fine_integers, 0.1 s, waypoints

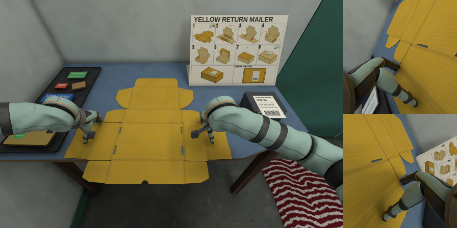R 544 -132 814, -4 -20 -98, 98 16 -7, 81, tips 13 -10 103, 18 88 105, 4 89 105. L 542 289 814, -4 21 -98, -99 15 7, 81, tips 13 10 103, 18 -88 105, 3 -90 105. Base. Head 0 35. Camera 195 1 1286, 67 0 -74, 0 -100 0
54393,-13196,81419,19563,23138,-2680,8060,1268,-1044,10327,1792,8764,10474,408,8888,10527,54229,28898,81406,-19598,23013,2791,8060,1270,1048,10326,1771,-8791,10463,331,-9001,10538,0,0,0,16,6122

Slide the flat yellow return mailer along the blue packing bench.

50995,-15001,81419,19615,23245,-2900,8060,1258,-1031,10331,1785,8896,10429,321,8651,10550,50632,27093,81206,-19728,23093,2892,8060,1270,1030,10332,1784,-8902,10427,448,-8647,10625,2,69,-9,-27,6144
